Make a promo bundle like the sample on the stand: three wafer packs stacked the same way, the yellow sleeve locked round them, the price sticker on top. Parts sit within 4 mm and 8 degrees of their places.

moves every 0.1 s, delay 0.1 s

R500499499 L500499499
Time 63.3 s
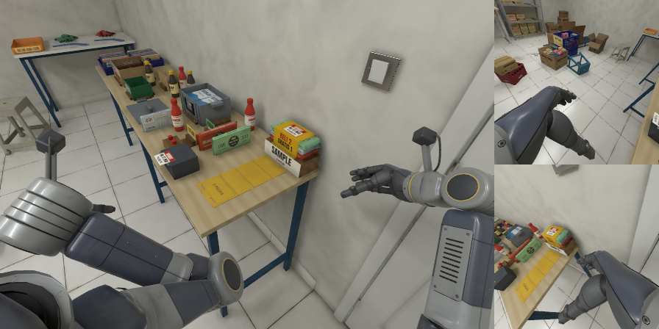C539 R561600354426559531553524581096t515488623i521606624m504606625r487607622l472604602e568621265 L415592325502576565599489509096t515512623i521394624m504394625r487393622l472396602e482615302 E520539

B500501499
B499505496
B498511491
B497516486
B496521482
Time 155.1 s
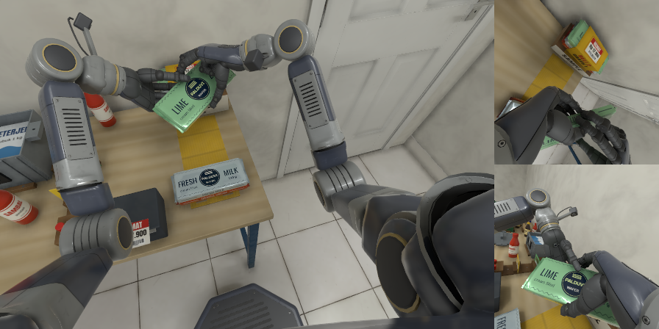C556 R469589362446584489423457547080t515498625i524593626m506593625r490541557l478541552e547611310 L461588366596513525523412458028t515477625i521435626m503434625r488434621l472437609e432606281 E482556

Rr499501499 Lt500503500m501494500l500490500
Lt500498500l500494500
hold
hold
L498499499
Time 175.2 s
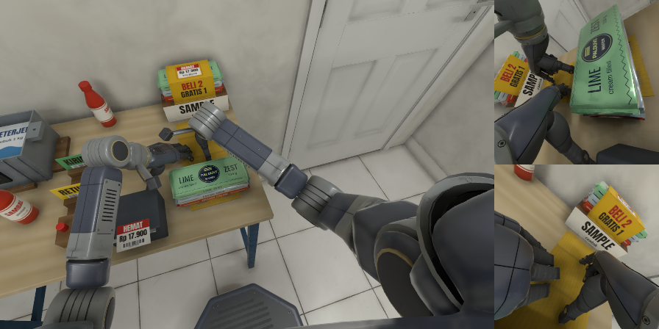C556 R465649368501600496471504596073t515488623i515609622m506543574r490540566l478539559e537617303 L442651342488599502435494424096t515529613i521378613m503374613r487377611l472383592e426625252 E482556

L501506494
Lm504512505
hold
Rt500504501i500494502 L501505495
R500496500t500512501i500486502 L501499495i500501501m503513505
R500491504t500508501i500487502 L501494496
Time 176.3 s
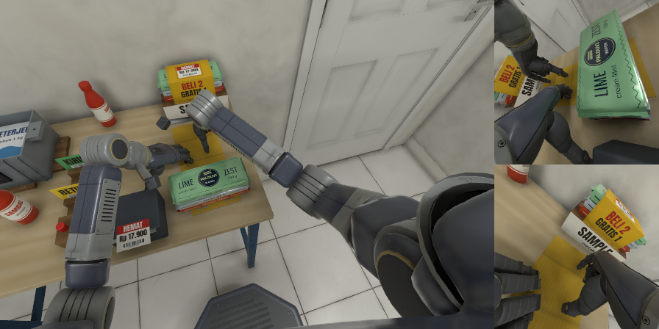C556 R462647376502600495471506596047t515504625i515589626m506543573r490540565l479539559e533611309 L442648340486599499435490425096t515529613i521379614m506383617r487377611l471382592e425624252 E482556

R494499522m500500501r500500501l500500501 L500499500
R494499522 L500499500l500499499
R494498521
R495498519 L500499500
R496499516
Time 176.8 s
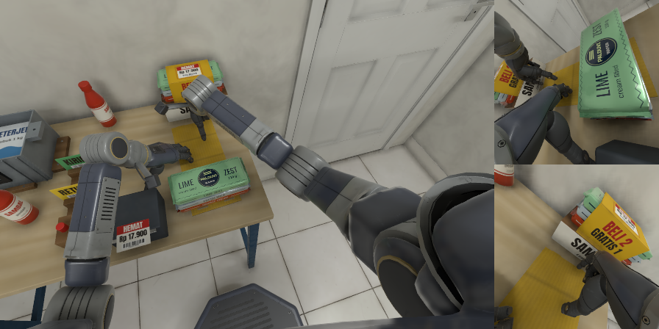C556 R459646388502600495471506595053t515501625i515593626m506543574r490540566l479539560e526603315 L442648340486599499435490425096t515529613i521378614m504378616r487377611l472382591e425624253 E482556

R498499509
L501499499
hold
hold
R496502494500497500500
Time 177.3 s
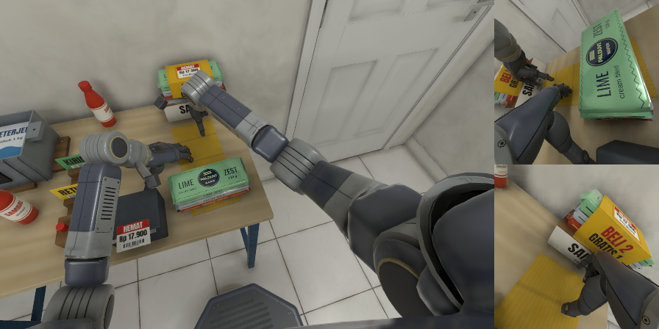C556 R458646391502600495471505596053t515501625i515593626m506543574r490540566l479539560e525601316 L442648340486599499435490425096t515529613i521378614m504378616r487377611l471382591e425624253 E482556

R492505490500495500500
R494506490
R499506493499499500500
R502503494498500499500
R504501492496500498500
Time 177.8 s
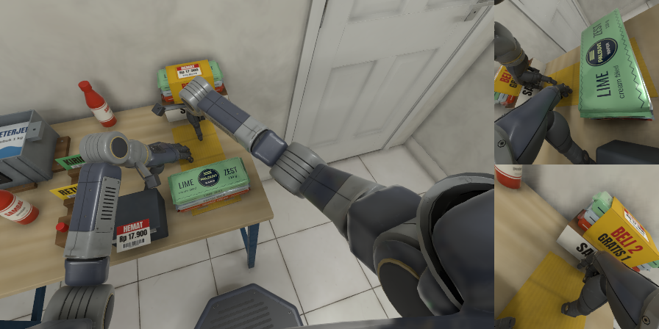C556 R456648387502600494467506594054t515501625i515596625m506543574r490540566l479539560e524602315 L442648340486599499435490425096t515529613i521378614m504378616r487377611l471382591e425624253 E482556

R504501491495500498500i500497500
R504500490494500498500
R505500489494500498500i501494501e501496504
R505500489494500498500i501493501e501496504
R505500490494500498500i501492501
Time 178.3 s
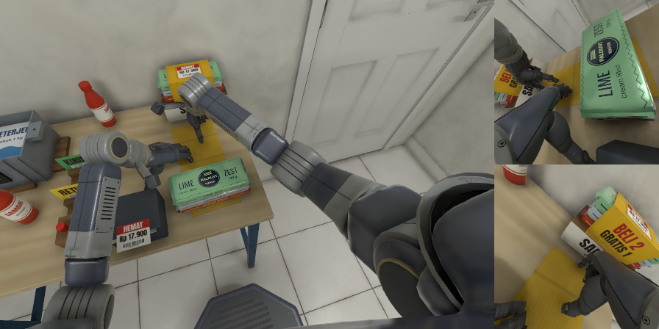C556 R458647383505599486467515593054t515501625i515597625m506543574r490540566l479539560e525601315 L442648340486599499435490425096t515529613i521378614m504378616r487377611l471382591e425624253 E482556

R504500490494500498500
R503501492495500498500i501492501
hold
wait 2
R500498501500501500500t500504498i500496501
R499494504501501500500t501509493i500497501
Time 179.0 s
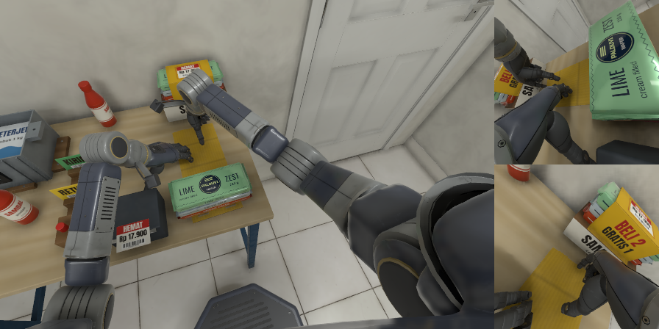C556 R458647380506598482467519592053t515501625i515594625m506543574r490540566l479539560e525601316 L442648340486599499435490425096t515529613i521378614m504378616r487377611l471382591e425624253 E482556

R498494505503500501500t501512484
R499498504503500501500t501510485i500501500
R500503503503500501500t500508490i500501500
R499505503503500501500t499504502i500490500m500500499r500500499l500500499
R499507503503500501500t500499500i500498499m500500501r500500499l500499500
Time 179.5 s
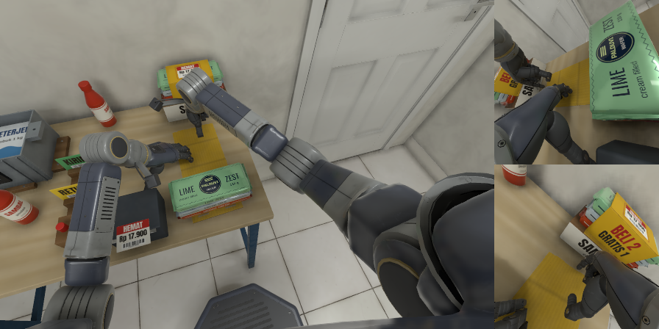C556 R457646383505599486467515593036t516516608i515592626m506543574r490540566l479539560e524600316 L442648340486599499435490425096t515529613i521378614m504378616r487377611l471382591e425624253 E482556

R499506503504500501500t501501497i500493488m500500501r500500501
R500506503t501500496i501493482r500500501
R500505503t500502498i501492485
R499503502t500505499i500497500m500500499r500500499l500501500
R499501502t501514497i501490502m500500497r500500497l501501498
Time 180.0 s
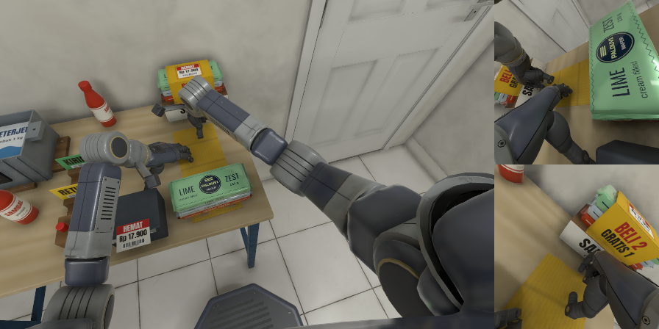C556 R457650385504599490467511594027t517518606i516577609m506543575r490540566l479538560e524601315 L442648340486599499435490425096t515529613i521378614m504378616r487377611l471382591e425624253 E482556

R500500501t500501500i500501499m500500499r500500499l501500500
R500500501t500503499i501494494m500500499r500500499l500500499
Rt501508498i503486490m500500497r500501498l500500498
Rt500495501i500501499m500500501r500500501l500500501
hold
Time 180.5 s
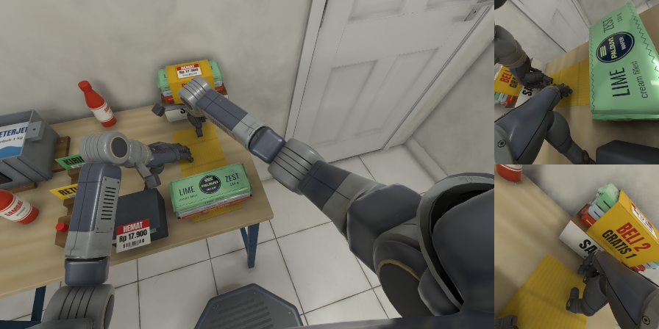C556 R456650386504599490467511594013t517528605i518567606m506544572r490540564l479539558e523600315 L442648340486599499435490425096t515529613i521378614m504378616r487377611l471382591e425624253 E482556

Rm500500503r500500502
hold
L500500500
R499498499 L498503502501497502500
R498498499 L497505505501495505500
